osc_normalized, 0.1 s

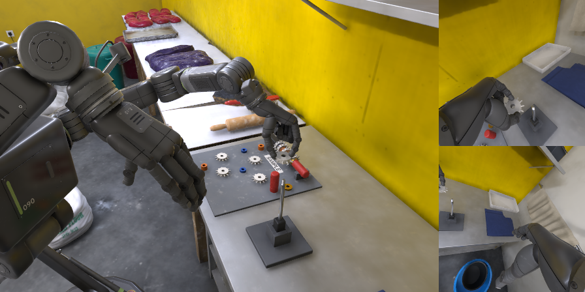R 550 -132 424, 0 0 -100, 100 0 0, 96, tips 15 -12 123, 21 106 124, 4 106 125, -13 107 122, -28 104 102. L 692 209 278, 14 -34 -93, -94 -34 -2, 17, tips 15 -25 124, 15 -69 125, 6 -45 62, -10 -43 56, -22 -42 51. Base. Camera 750 -445 731, -27 79 -55, 95 30 -4

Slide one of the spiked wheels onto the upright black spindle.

[0.000, 0.000, 0.000, 0.000, 0.000, 0.000, -1.00, 0.000, 0.000, 0.000, 0.000, 0.000, 0.000, 0.000, 0.000, 0.000, 0.000, 0.000, 0.000, 0.000, 0.000, 0.000, 0.007, -0.026, -0.001, -0.037, -0.012, 0.000, 0.97, 0.000, 0.000, 0.000, 0.000, 0.000, 0.000, 0.000, 0.000, 0.000, 0.000, 0.000, 0.000, 0.000, 0.000, 0.000, 0.000, 0.000, 0.000]
